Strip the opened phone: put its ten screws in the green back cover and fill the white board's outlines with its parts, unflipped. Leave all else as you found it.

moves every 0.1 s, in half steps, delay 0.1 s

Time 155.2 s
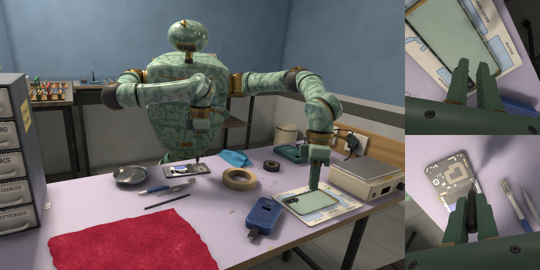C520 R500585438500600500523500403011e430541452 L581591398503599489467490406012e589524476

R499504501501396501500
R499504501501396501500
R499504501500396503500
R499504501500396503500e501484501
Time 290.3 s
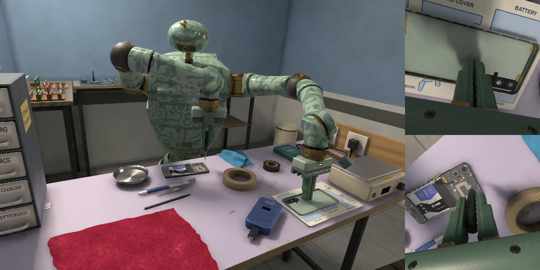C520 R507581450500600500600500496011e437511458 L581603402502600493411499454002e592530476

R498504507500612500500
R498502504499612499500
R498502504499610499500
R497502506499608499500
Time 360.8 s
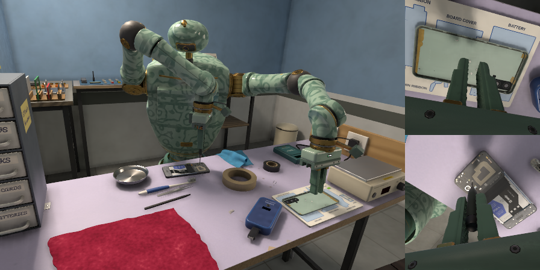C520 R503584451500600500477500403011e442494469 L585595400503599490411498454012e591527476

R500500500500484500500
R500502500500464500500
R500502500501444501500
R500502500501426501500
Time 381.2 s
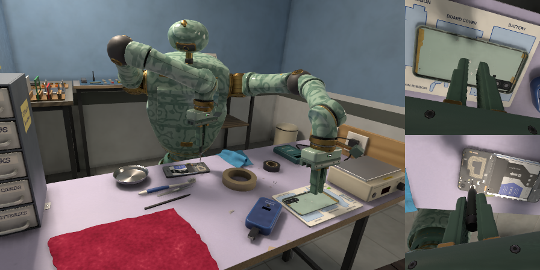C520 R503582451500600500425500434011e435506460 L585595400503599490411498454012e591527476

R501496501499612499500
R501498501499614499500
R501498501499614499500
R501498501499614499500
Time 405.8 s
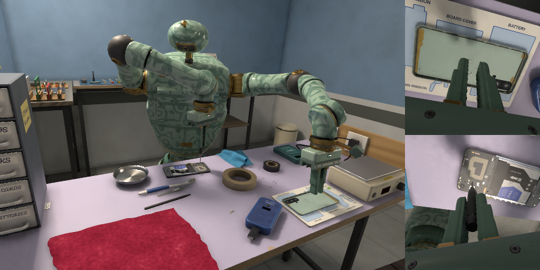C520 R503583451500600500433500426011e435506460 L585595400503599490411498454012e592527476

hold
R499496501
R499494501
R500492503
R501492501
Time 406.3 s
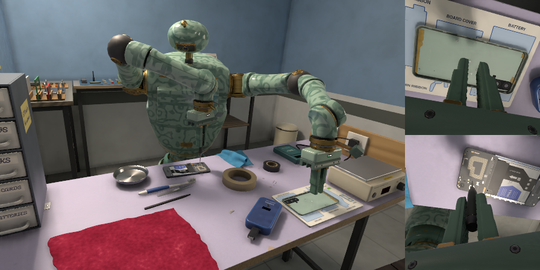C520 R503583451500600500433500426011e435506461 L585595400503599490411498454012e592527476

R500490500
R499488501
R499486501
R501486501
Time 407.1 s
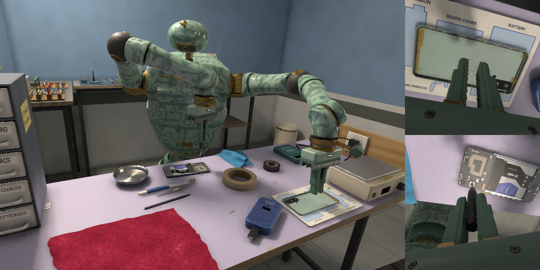C520 R503578451500600500433500426011e434503462 L585595400503599490411498454012e592527476

hold
R497512500
R494524500
R494518500
hold
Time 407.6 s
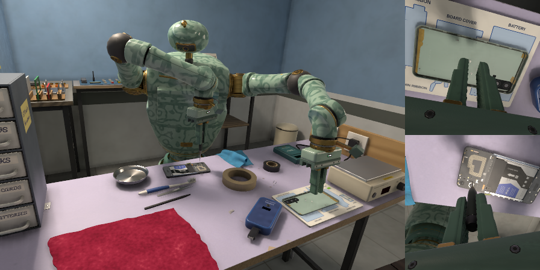C520 R502581451500600500433500426011e434505461 L585595400503599490411498454012e592527476

hold
hold
R500502500
R500506500
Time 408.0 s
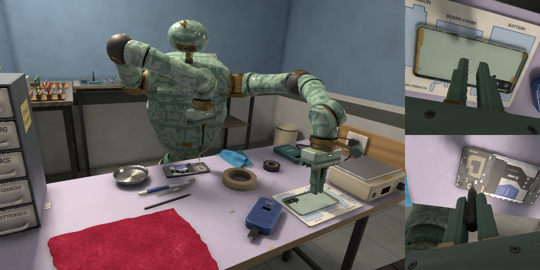C520 R502582451500600500433500426011e434505461 L585595400503599490411498454012e592527476

R501506501
R501504501
R501502501
R503500503
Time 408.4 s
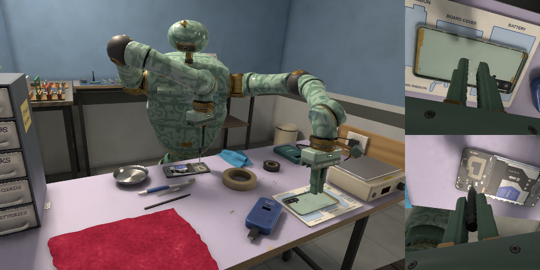C520 R502583451500600500433500426011e434506460 L585595400503599490411498454012e592527476

hold
hold
R500498503
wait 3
R500496500
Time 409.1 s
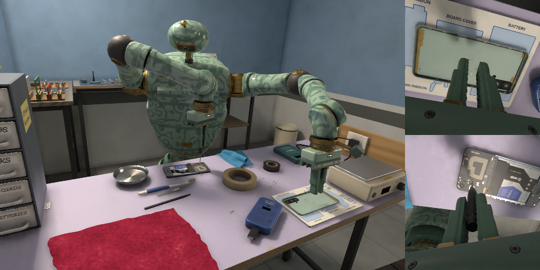C520 R503583451500600500433500426011e435506460 L585595400503599490411498454012e592527476

R500494500
R500492503
R500492503
R499490501
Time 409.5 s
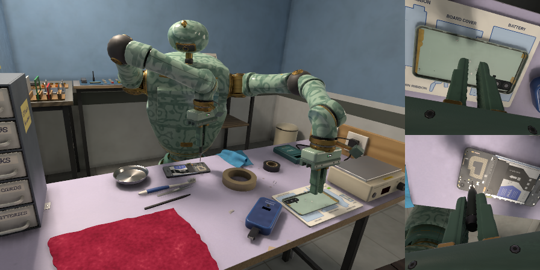C520 R503582451500600500433500426011e435506461 L585595400503599490411498454012e592527476

R500488500
R500486500
R500486503
R499486501
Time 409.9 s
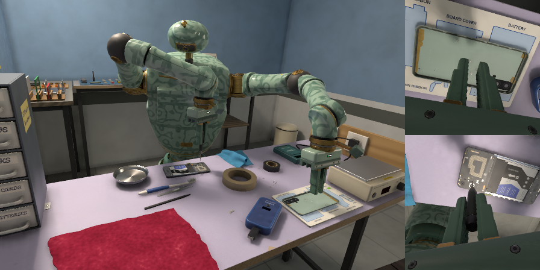C520 R503580451500600500433500426011e435504461 L585595400503599490411498454012e592527476

R499490501
R500494500
hold
hold
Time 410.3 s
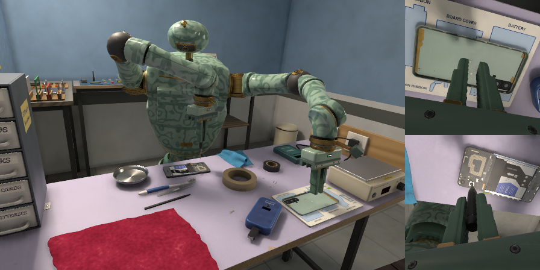C520 R503578451500600500433500426011e434504462 L585595400503599490411498454012e592527476

hold
R499512499
R499524496
R500518497
hold
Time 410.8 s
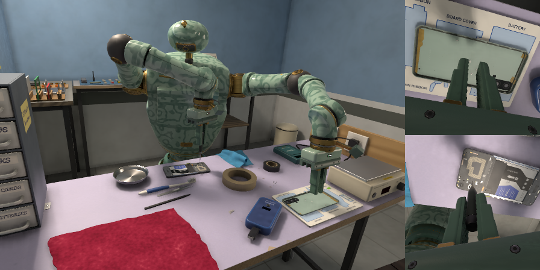C520 R503582450500600501433500426011e435505461 L585595399503599490411498454012e592527476

R501498501497500500500
hold
hold
R499504501
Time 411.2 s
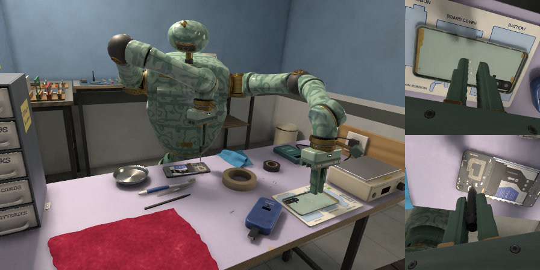C520 R503582450500600499433500426011e435505461 L585595400503599490411498454012e592527476

R500508503
R500508503
R500506503
hold
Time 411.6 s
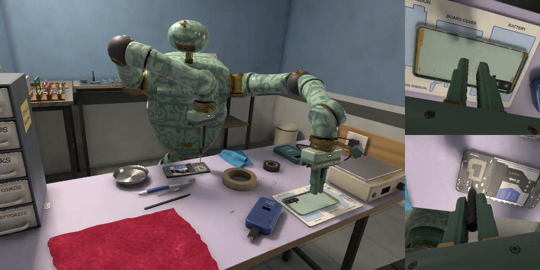C520 R503584451500600499433500426011e435506460 L585595400503599490411498454012e592527476

R500500503
hold
R500498506
hold
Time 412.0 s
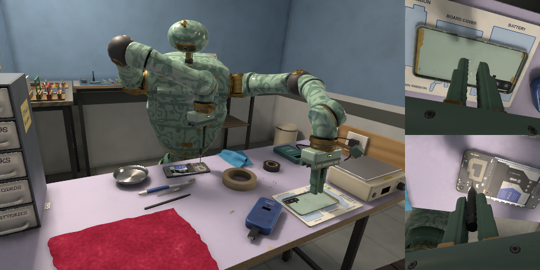C520 R503584451500600499433500426011e435506460 L585595400503599490411498454012e592527476

hold
R500498500
hold
R499496501
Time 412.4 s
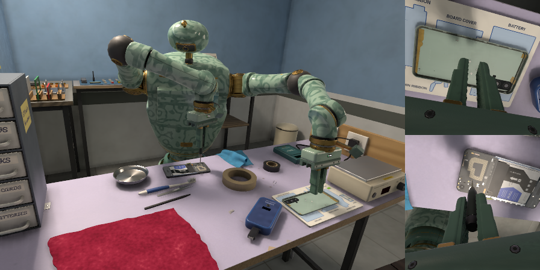C520 R503584451500600499433500426011e435506460 L585595400503599490411498454012e592527476

R499494501
R501492501
R501492501
R499490501
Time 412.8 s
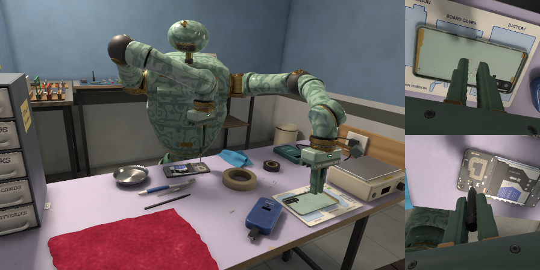C520 R503583451500600499433500426011e435506460 L585595400503599490411498454012e592527476

R499488501
R500486503
R501486501
R500488500
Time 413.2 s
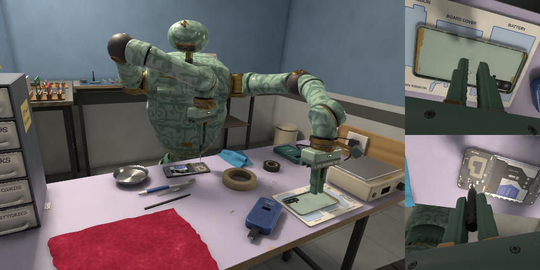C520 R503580451500600499433500426011e435505461 L585595400503599490411498454012e592527476

R499490501
R499492501
hold
hold
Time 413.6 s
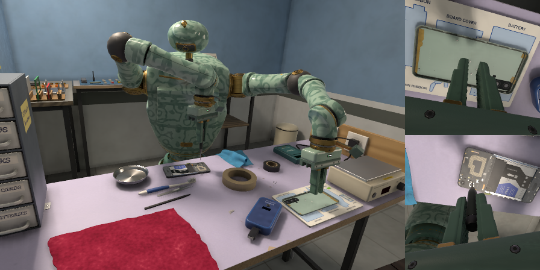C520 R503579451500600499433500426011e435504462 L585595400503599490411498454012e592527476

hold
L471498516508500503503
L440498533515500508500
L417498543522500512495
L404498549526500514500
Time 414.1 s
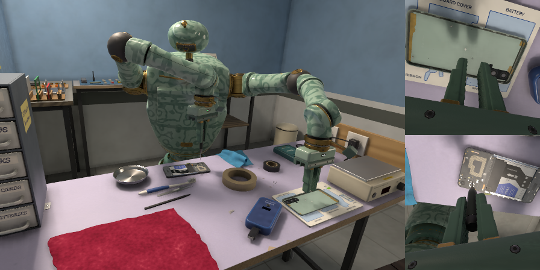C520 R503579451500600499433500426011e435504462 L579595403500600495412498453015e591526476

L398500552529500514500
L398498555530500516500
L397498556529500517500
L397496553529500517500
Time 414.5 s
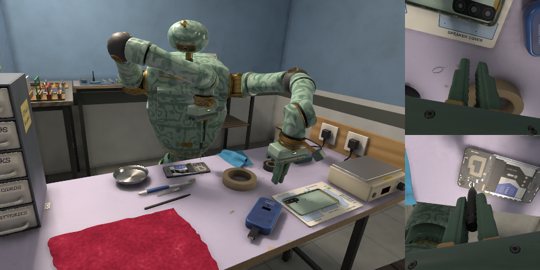C520 R503579451500600499433500426011e435504462 L558595414490598516412499453009e586525473

L398496555530502516500
L397498553530502516500
L398498552528500515500
L400496553528500515500
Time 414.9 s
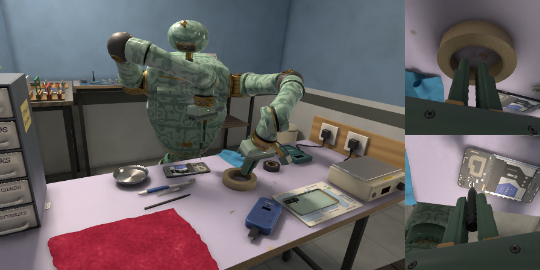C520 R503579451500600499433500426011e435504462 L536594426480591537412500453009e579527469

L400494553529500517500
L401496552528500515500
L415512556521500511500e474524489
L435526559514500509500e492526494
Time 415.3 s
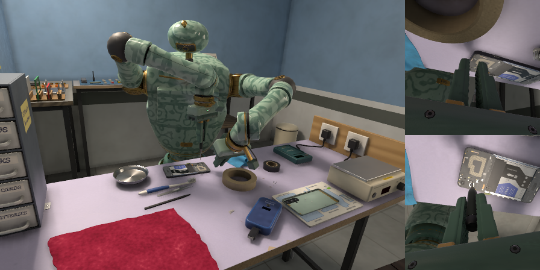C520 R503579451500600499433500426011e435504462 L514594438471578555412500453009e571532465

L457526550
L474520537
L484510530
L488504525
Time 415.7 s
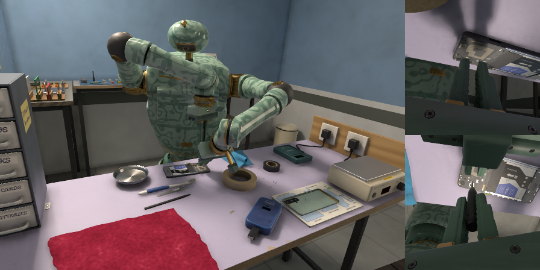C520 R503579451500600500433500426011e435504462 L504599449468573560411500453009e571537465

L494500514
hold
hold
hold
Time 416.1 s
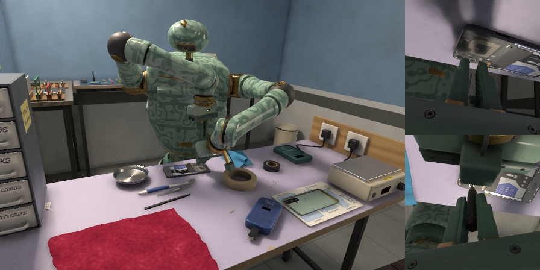C520 R503579451500600499433500426011e435504462 L503599452468573560412500453009e572537465

hold
L499498501501500499497
hold
hold
L501500501499500501497
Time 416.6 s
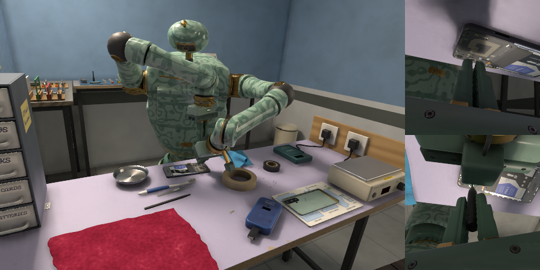C520 R503579451500600499433500426011e435504462 L502599452468573560412501453003e572537465

hold
L499498501500500500500
L499498501500500500509
hold
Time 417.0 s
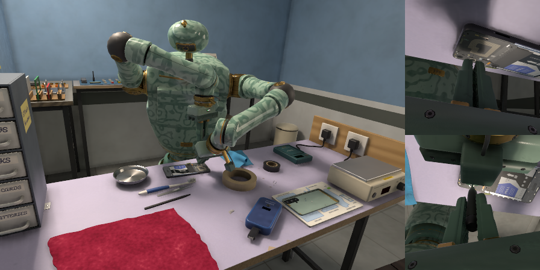C520 R503579451500600499433500426011e435504462 L502599452468573560412500453003e572537465

hold
L500500500500500500509
hold
hold
L500498503
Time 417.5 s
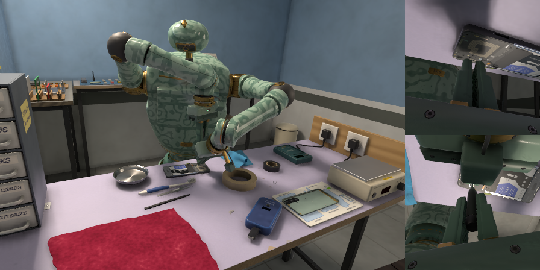C520 R503579451500600499433500426011e435504462 L502599452468573560412500453003e572537465

hold
hold
R500494500
R500488500
R500484503
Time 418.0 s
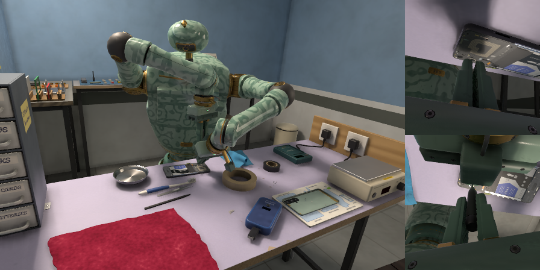C520 R503578451500600499433500426011e435503462 L502599452468573560412500453003e572537465

R500482503
R500486503
hold
hold
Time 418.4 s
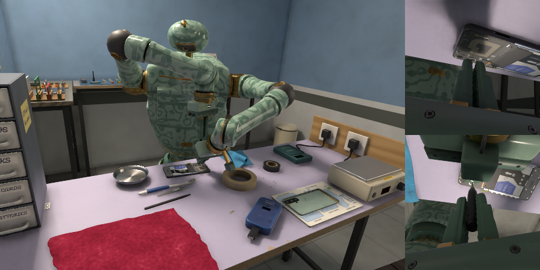C520 R503575451500600499433500426011e434502462 L502599452468573560412500453003e572537465

hold
L509478486
L523460468499500499500
L542452457494500497500
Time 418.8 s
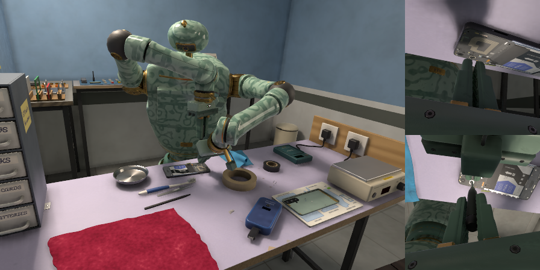C520 R503575451500600499433500426011e434502462 L504596450468573560412500453003e572536465

L559458449489500494500
L577476448482500489500
L589494452475500485500
L594502455472500485500
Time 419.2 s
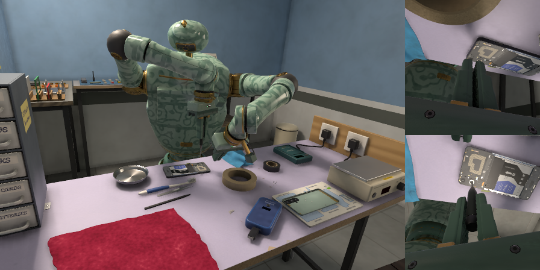C520 R503575451500600499433500426011e434502462 L518590438472581552412500453003e574529467

R500498500500504500500 L594504455472500485500
R501498501500530500500 L594504455471500483500
R501500504500562500500 L593502453471500483500
R504500507499588499500e505492506 L594504455471500483500
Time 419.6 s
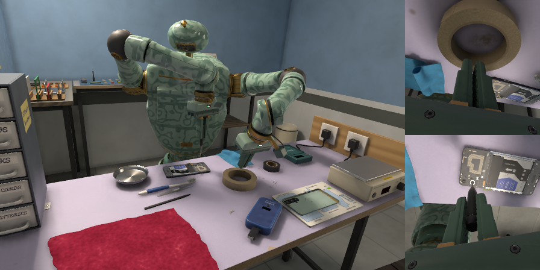C520 R503575451500600500422500438011e434502462 L538591428482593533412499453003e582524471

R504498507499602499500e508486509 L594504455470500484500
R504498507499610499500 L596502453470500484500
R502500509500612497500 L593500453472500485500
R501504507500612497500 L593504453472500485500
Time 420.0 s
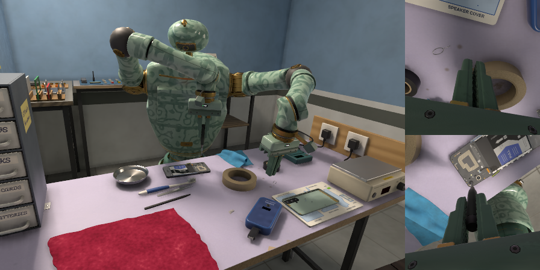C520 R504575453500600500401500511011e436500464 L559592417492599512412499453003e589522476

R501504504499614499500 L591510452474500486500
R503504506499612499500 L583526457479500489500
R503504506499612499500e511490509 L568544465486500491500
R501506504499612499500 L547546474
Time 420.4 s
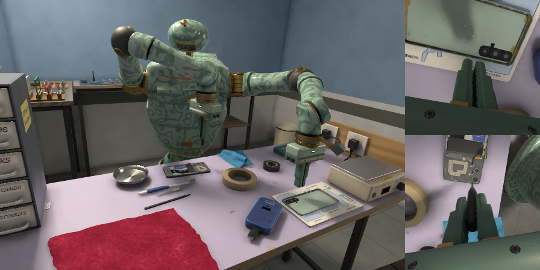C520 R505576454500600500443500582011e437499464 L578596407501600495411499454003e594525479

R503506506499612499500 L529536484
R503504506499612499500 L513518494
R503504506499614499500
R503504506499612499500e509488510 L499498501
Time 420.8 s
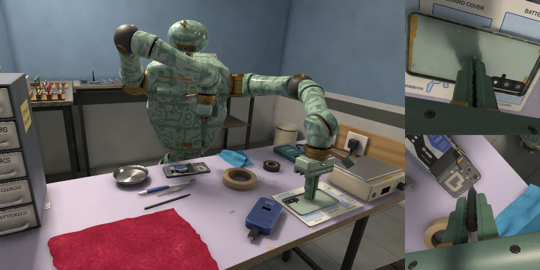C520 R505578455500600500524500597011e439497466 L583603404502600494411499454003e593530477

R500506506499612499500
R500506506499612499500
R503506506499612499500e513486515
R503506506499614499500
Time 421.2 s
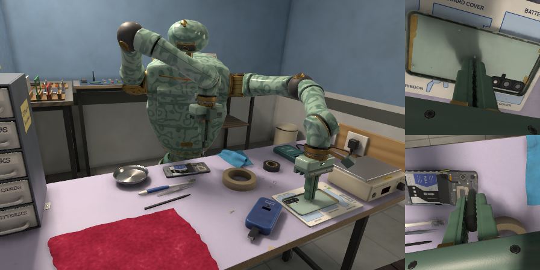C520 R506579456500600500589500546011e441495468 L583603404502600494411499454003e593530477

R503504506499614499500
R501504504499612499500
R498502504499612499500e507496505
R500502506500612500500e500502497
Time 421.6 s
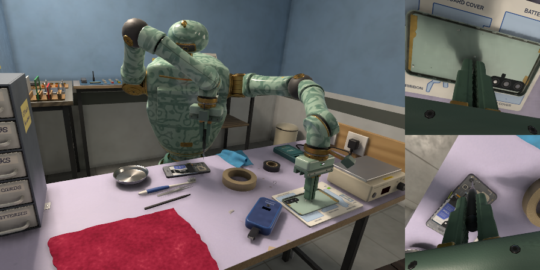C520 R506581456500600499593500463011e444492472 L583603404502600494411499454003e593530477

R500502506500612497500e499504496
R500504503499610499500
R500502503499604499500
R500500503499584499500
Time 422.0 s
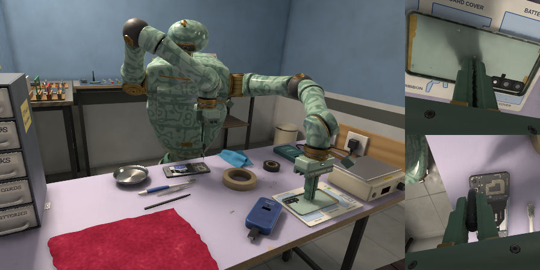C520 R506582457500600500535500406011e445492472 L583603404502600494411499454003e593530477

R497500503500560500500
R500500503500530500500
R501500501500510500500
R499498501
